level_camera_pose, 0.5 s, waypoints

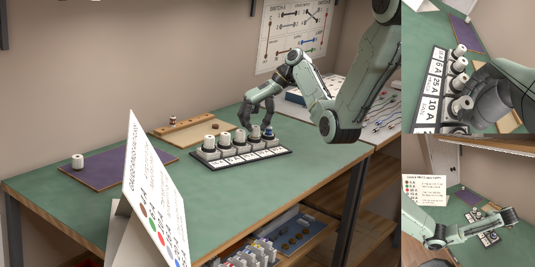R 241 637 1640, 0 100 0, -99 0 -16, 27, tips 19 32 148, 31 77 150, 8 79 149, -13 49 78. Base. Camera 723, 3 38 92, 100 -8 0
R560659660500600500401500484027t500500500i500500500m500500500r500500500 B500500500

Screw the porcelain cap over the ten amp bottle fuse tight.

R560659660500600500410500544011t502519495i499491498m500492498r500500494
